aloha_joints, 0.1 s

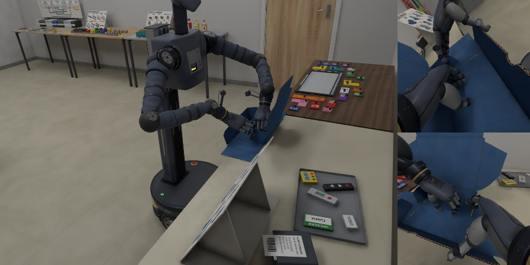R joints 32 54 -67 127 18 -46 92, 425 -76 809, 1 59 -81, 100 1 2, 96, tips 18 -27 114, 22 114 118, 10 116 118, -16 120 115, -28 111 97. L joints 62 31 -87 92 83 -45 -30, 478 12 758, 1 0 -100, -11 99 -1, 40, tips 14 -20 124, 22 -74 125, 4 -74 125, -12 -75 121, -28 -77 110. Torso joints 649. Base. Camera 987 -1339 1543, -48 73 -48, 85 52 -6
[1.086, 0.547, -1.522, 1.614, 1.451, -0.793, -0.517, 0.41, 0.014, -0.020, 0.124, 0.022, -0.074, 0.125, 0.004, -0.074, 0.125, -0.012, -0.075, 0.121, -0.028, -0.077, 0.110, 0.562, 0.948, -1.168, 2.224, 0.313, -0.799, 1.606, 1.00, 0.018, -0.027, 0.114, 0.022, 0.114, 0.118, 0.010, 0.116, 0.118, -0.016, 0.120, 0.115, -0.028, 0.111, 0.097, 0.649, 0.000, 0.000, 0.000]

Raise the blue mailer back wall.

[1.060, 0.542, -1.522, 1.583, 1.472, -0.772, -0.561, 0.37, 0.014, -0.025, 0.124, 0.022, -0.075, 0.125, 0.004, -0.074, 0.125, -0.012, -0.075, 0.121, -0.028, -0.077, 0.110, 0.592, 0.942, -1.181, 2.178, 0.388, -0.778, 1.578, 1.00, 0.015, -0.025, 0.116, 0.021, 0.113, 0.119, 0.004, 0.116, 0.119, -0.013, 0.113, 0.119, -0.028, 0.110, 0.098, 0.648, 0.000, 0.000, 0.000]
